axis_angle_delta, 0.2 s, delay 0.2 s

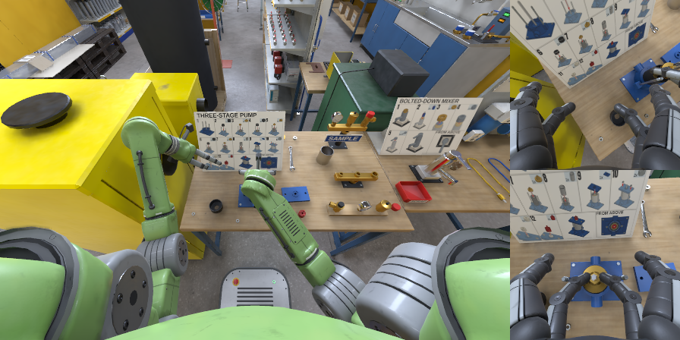R 486 -7 161, 64 1 -77, -1 -100 -2, 118, tips 18 -68 146, 18 66 146, -18 13 147, -18 -14 148. L 527 214 231, 41 -29 -86, -57 -82 0, 126, tips 18 85 141, 18 -84 142, -18 -39 147, -18 39 147. Base. Head 0 55. Camera 104 1 748, 57 0 -82, 0 -100 0

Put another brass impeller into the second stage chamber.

right position: 0.0 0.0 -3.7; rotation: 0.59 -0.76 0.28 0.2; gripper: 11.9; thumb: 0.0 0.0 0.0; index: 0.0 0.0 0.0; middle: 0.0 -1.3 -0.6; ring: 0.0 1.4 -0.5
left gripper: 12.6; thumb: 0.0 0.1 0.0; index: 0.0 -0.1 0.0; middle: 0.0 0.0 0.0; ring: 0.0 0.0 0.0
base: 0.0 0.0 0.0
